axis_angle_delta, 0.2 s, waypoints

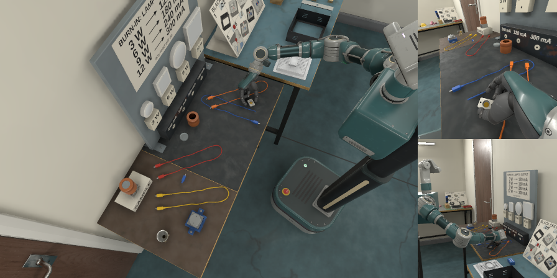R 510 31 24, -58 33 -74, 49 87 0, 23, tips 15 21 125, 15 74 125, 6 44 75, -10 40 66, -22 39 60. Base. Camera 131 668 1185, 32 -28 -91, -76 -65 -7

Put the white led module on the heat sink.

position: 0.1 -0.2 -0.4; rotation: 0.50 0.44 -0.74 0.6; gripper: 1.8; thumb: 0.0 0.2 0.0; index: 0.0 -0.1 0.0; middle: 0.0 0.0 0.0; ring: 0.0 -0.1 0.0; little: 0.0 0.0 0.0
